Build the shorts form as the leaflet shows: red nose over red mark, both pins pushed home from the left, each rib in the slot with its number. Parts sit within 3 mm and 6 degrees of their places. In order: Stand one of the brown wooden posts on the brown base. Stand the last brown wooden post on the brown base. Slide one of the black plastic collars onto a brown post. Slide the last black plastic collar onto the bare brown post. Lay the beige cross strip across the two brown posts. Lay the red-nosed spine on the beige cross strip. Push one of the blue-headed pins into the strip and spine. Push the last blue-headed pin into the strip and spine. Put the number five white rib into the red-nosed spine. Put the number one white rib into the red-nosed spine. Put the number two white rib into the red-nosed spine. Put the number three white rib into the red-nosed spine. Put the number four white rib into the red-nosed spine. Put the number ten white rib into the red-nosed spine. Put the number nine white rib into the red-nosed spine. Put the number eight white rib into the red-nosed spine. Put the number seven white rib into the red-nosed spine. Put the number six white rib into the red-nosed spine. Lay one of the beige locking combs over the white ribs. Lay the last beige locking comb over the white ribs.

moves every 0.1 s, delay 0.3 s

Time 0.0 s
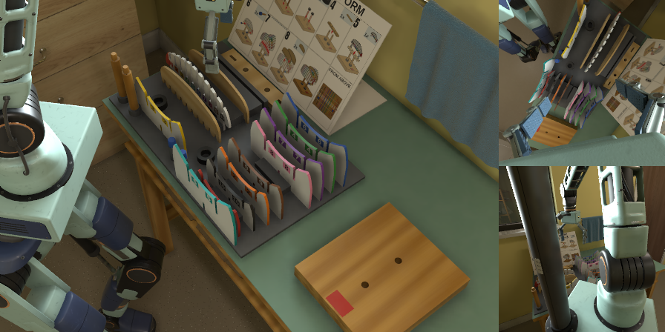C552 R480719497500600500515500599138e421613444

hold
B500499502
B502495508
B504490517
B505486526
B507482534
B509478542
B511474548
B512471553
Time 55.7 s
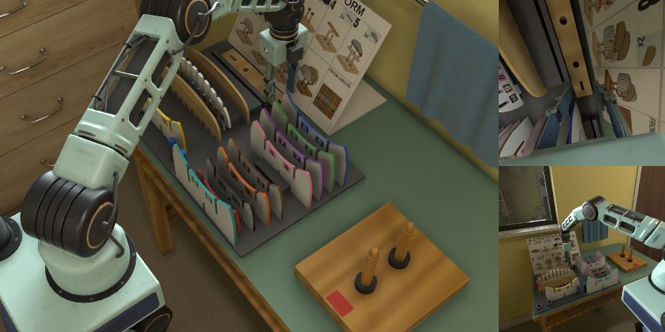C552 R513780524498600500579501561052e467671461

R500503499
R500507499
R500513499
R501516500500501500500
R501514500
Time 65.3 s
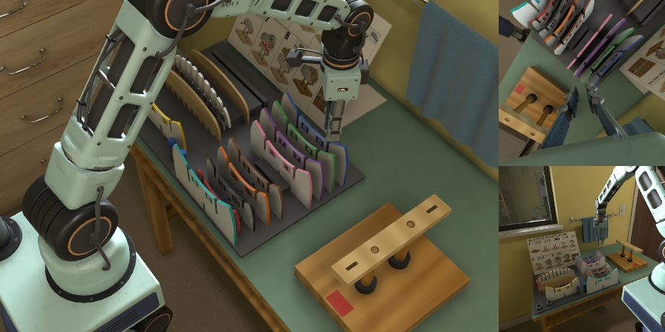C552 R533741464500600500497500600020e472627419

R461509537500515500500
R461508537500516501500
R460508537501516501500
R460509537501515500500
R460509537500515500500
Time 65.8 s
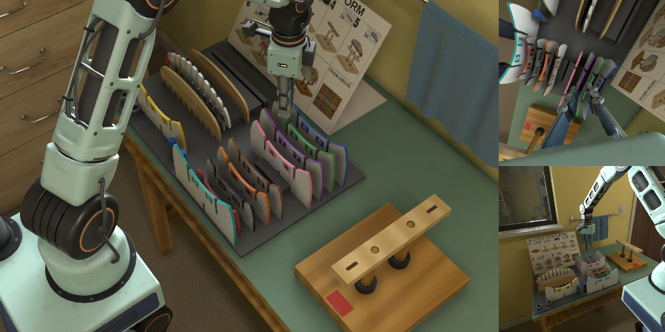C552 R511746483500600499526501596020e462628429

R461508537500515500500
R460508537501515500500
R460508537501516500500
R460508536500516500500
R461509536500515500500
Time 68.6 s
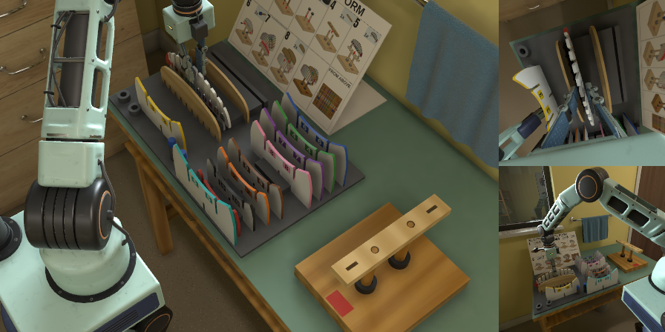C552 R462766527499600500580501560020e437649457

hold
hold
hold
hold
R500494500
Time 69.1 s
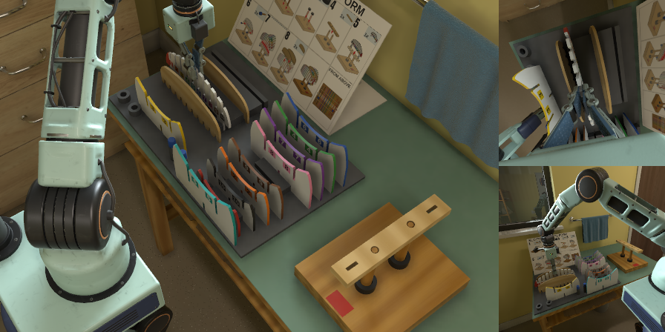C552 R462766527499600500580501560005e437649458

R500487500
R501476499
R502467497500499500500
R506458492500497500500
R511454486500494500500
R518455478500492501500
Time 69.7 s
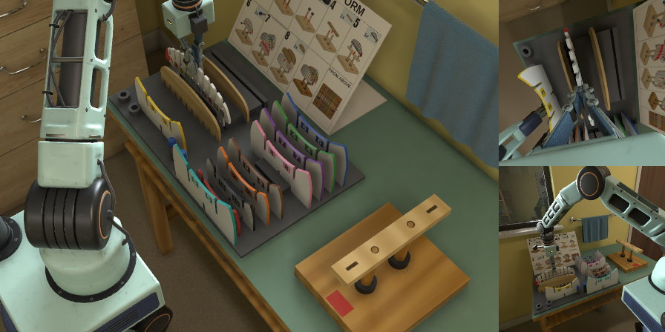C552 R462760527499600500580501560005e437646456

R523462471499490501500
R527471465499487500500
R531479461499486500500
R532486459499485500500
R533490459499484500500
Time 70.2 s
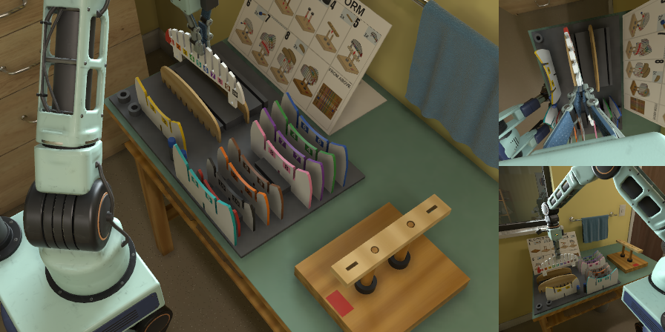C552 R469737518499600501572500569005e439632443

R534491457499484500500
R534491457499485500500
R533491458499485500500
R533491458499484500500
R534491457500484500500
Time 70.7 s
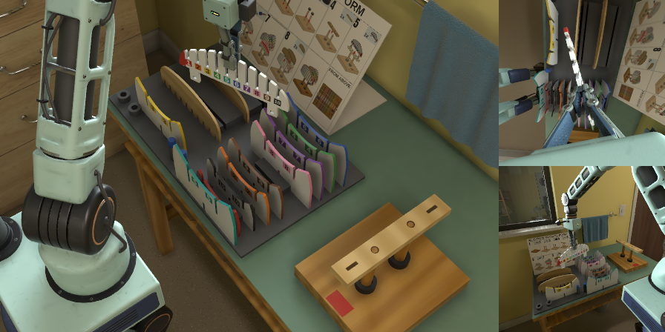C552 R488729496499600500549500587005e446622428

R534491456500484499500
R533491457499485499500
R533492458499485500500
R534491458499484500500
R534491457500484500500
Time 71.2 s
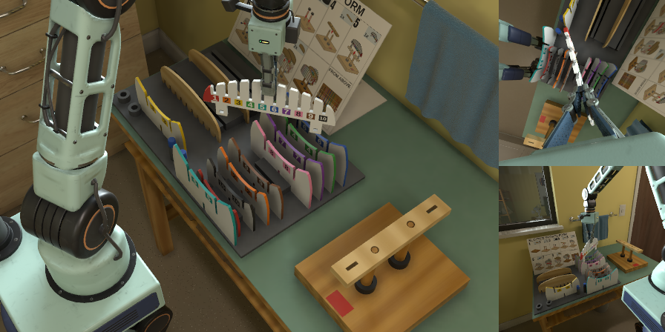C552 R507724473499600501521499598005e451617415

R533491458500484500500
R533491458499484499500
R534491458499485499500
R534491457500485500500
R533492457500484500500
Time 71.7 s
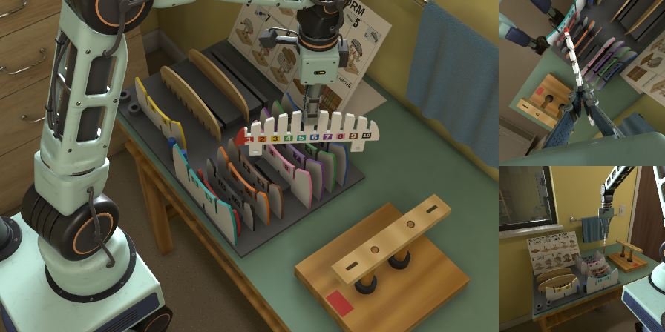C552 R525720450499600501491499600005e457616407

R534492457499484499500
R533491458499484499500
R533492458499484500500
R530496462500486500500
R527500467500488499500
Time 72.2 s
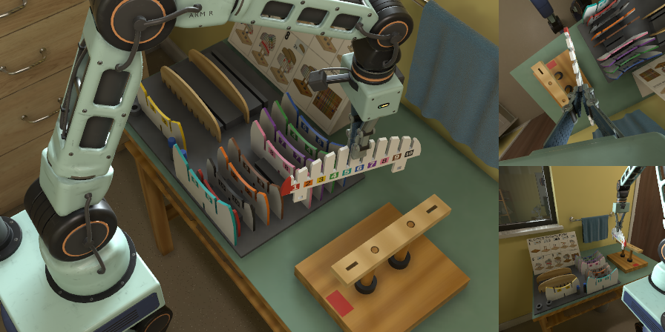C552 R544715427499600501463499593005e465618402

R519509477500491499500
R511518485499494499500
R506519492
R502514497
R500507500500500500500
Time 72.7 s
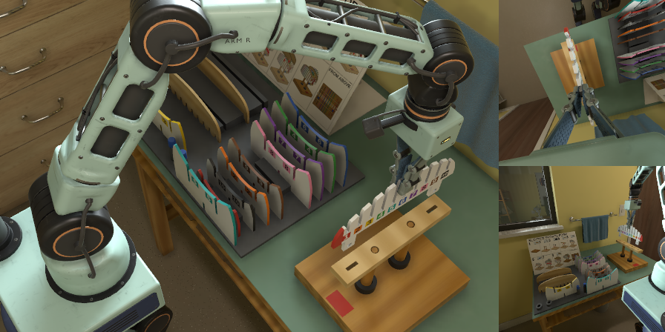C552 R560714408499600501441498581005e476622398

hold
hold
hold
R500503500
R500507500501500500500
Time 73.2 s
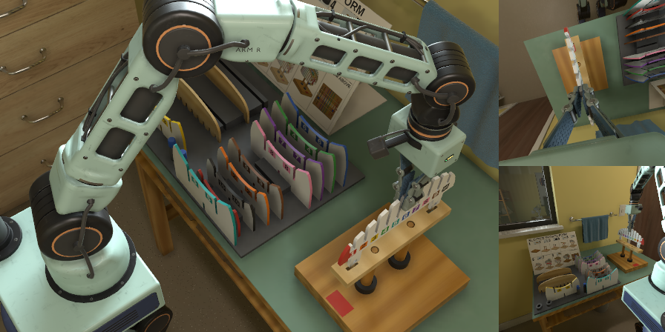C552 R561721406500600500439499579005e478624398

R500509500
R500508500
R500508500
R500510500
R500514500
R500517500
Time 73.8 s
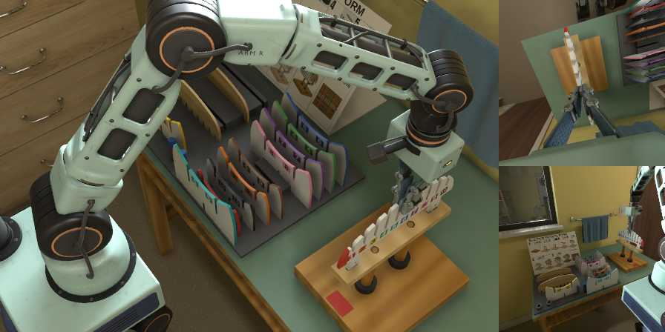C552 R561724406499600501439499579005e479624398

R500515500
R500510500
hold
R500501500
hold
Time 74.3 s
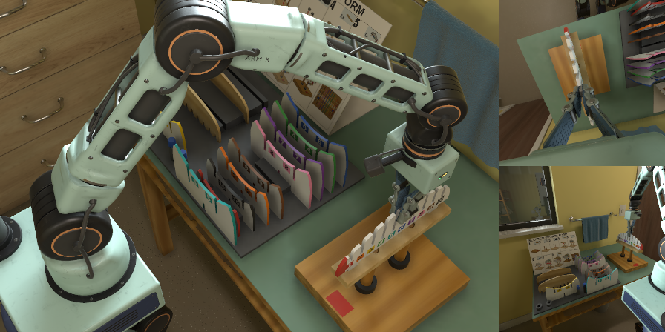C552 R561732407499600501439499579005e482626399

hold
R500500500500501500514
hold
hold
hold
hold
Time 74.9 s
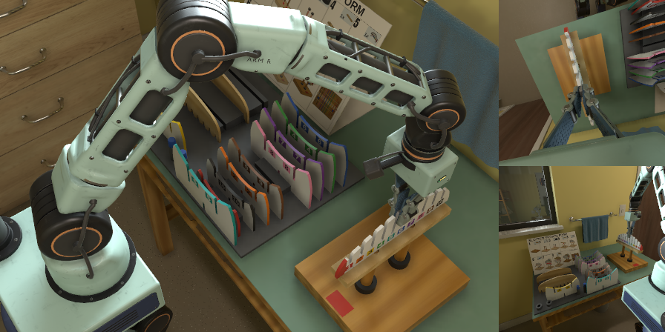C552 R561733406500600501440499580007e482626399

hold
R500497500
R500492500
R499485501
R496477503500499500500
R491476506501499499500
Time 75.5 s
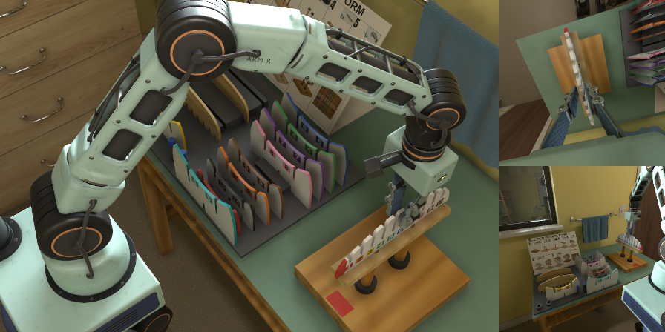C552 R561732406499600501440499580020e482626399

R483483512501500498500
R474495518501500498504
R466505525502500498500
R462512528502500497500
R459514529502500497500
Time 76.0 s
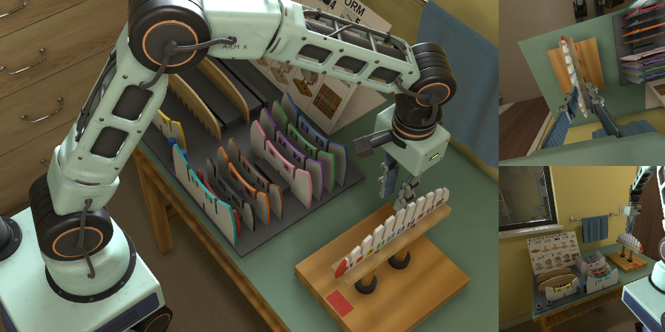C552 R556722410502600503439499579020e475621398

R458514530503500497500
R458513530503500497500
R458513530502500498500
R458513530502500498500
R459514530503500497500
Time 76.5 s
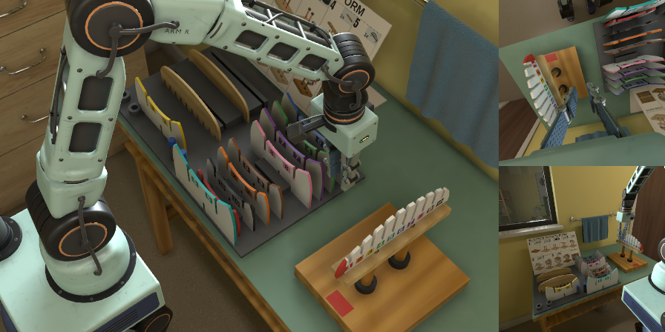C552 R534729425508599507439500579024e459614397

R459514530503500497500
R459513530503500497500
R458513530503500497500
R457514530503500497500
R458514530502500498500
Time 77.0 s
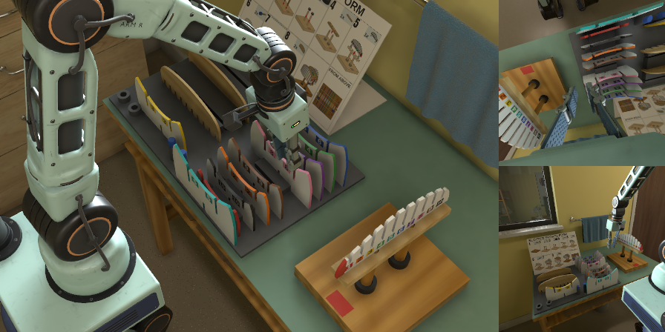C552 R511736441514598511439500580024e447611395

R459513531502500498500
R458514530503500497500
R457514530503500497500
R458514530503500498500
R458514530503500498500
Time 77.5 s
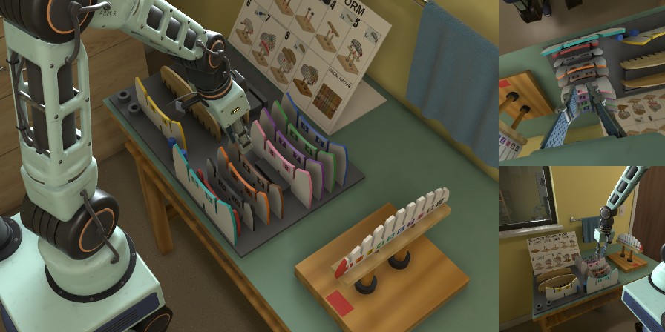C552 R488744457520597515439501580024e441610398

R458514529503501498500
R459513529503501497500
R461513528503500497500
R465514525502500498500
R473516519502500499500
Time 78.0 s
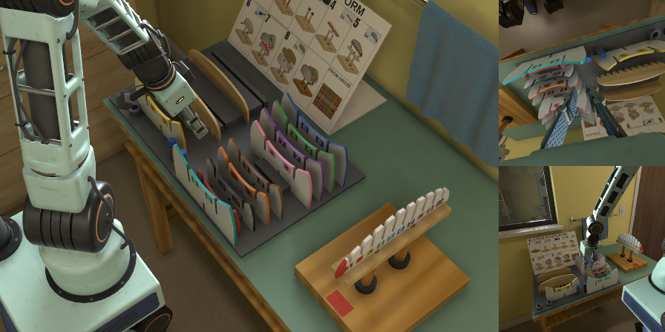C552 R464751473526595519440501580024e436613409

R484516512502500499500
R493514505
R497509501
R499504500
hold
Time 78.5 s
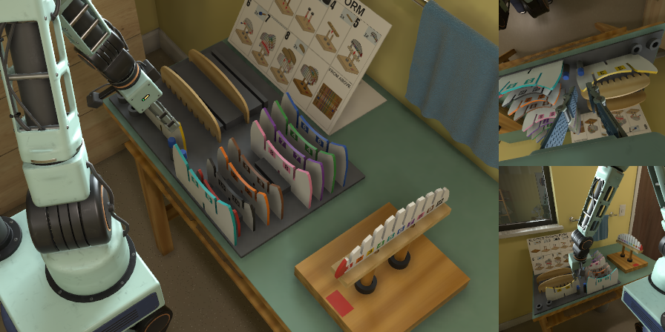C552 R450760483530593522440501580024e425618423

R501500500
hold
hold
R500504500
R500510500
R500517501
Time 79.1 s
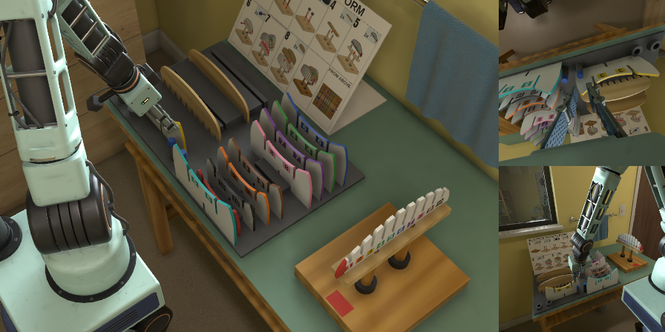C552 R450761483530593522440500580024e423620425

R500522501
R500523501
R500521501
R500516500
R500512500
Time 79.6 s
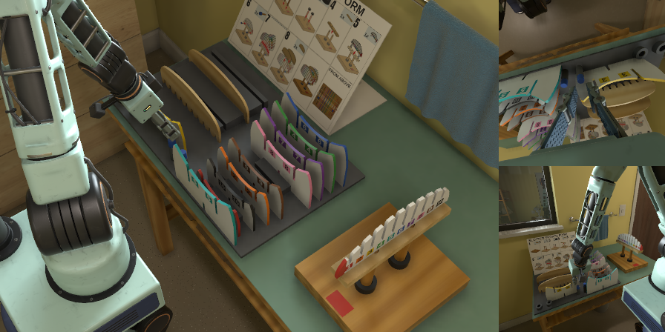C552 R450768483530593522440500580024e418624431

R500506500
hold
hold
R500500500500500500476
hold
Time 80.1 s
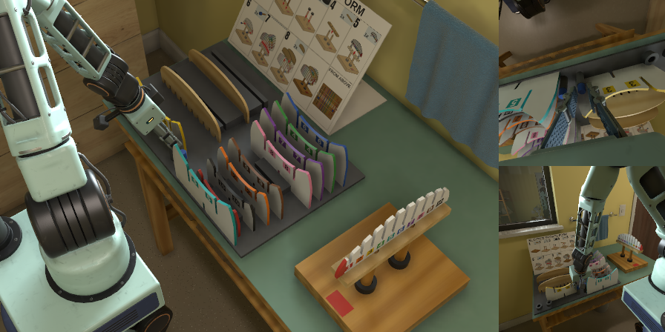C552 R450776484530593522440500580024e408631438

hold
hold
hold
hold
hold
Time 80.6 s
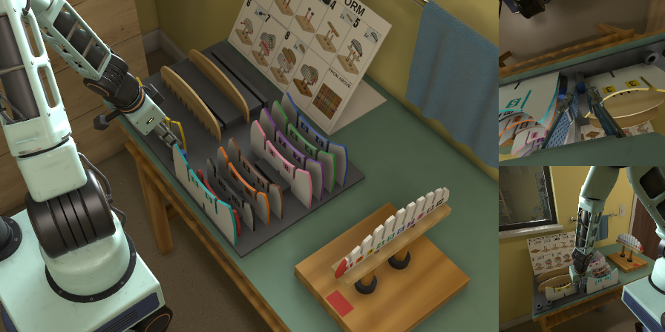C552 R450776483530593522440500580017e408631438

hold
R499495500
R499490500
R500484499
R500478499
R501468499499500500500
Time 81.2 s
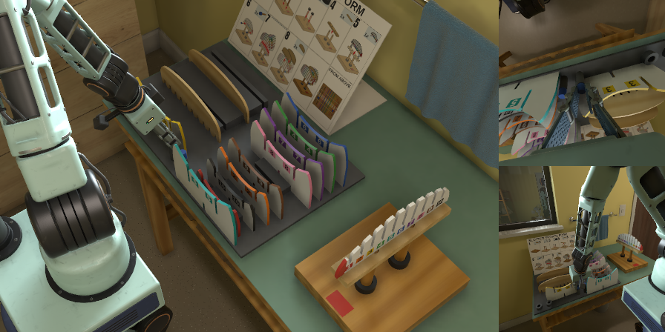C552 R450776484530593522440500580016e409631437

R502461498498499500500
R506459494496497501500
R510460491493496501500
R515466487489494502500
R518475483487491502500
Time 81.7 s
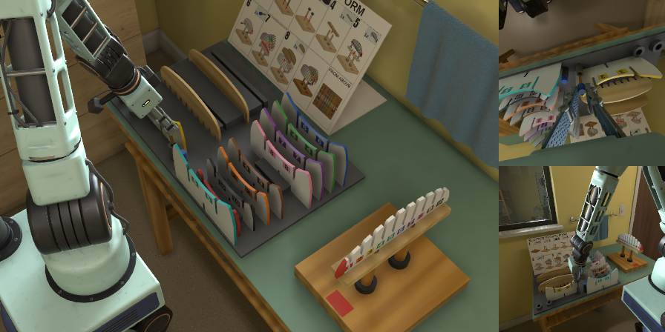C552 R450761483530593522439501579016e424619425

R520483480486490503500
R521490478485490503500
R522495479485490502500
R522499479484489502500
R522502479484489502500
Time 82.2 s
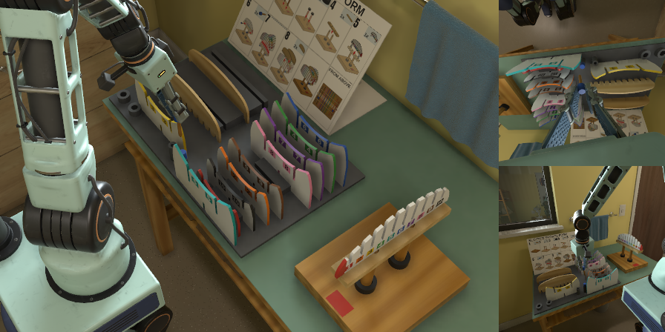C552 R458744475525597507429513569016e435613410

R522504479485489502500
R522505479485489501500
R521505479485490501500
R521505479485490502500
R522505479486489502500
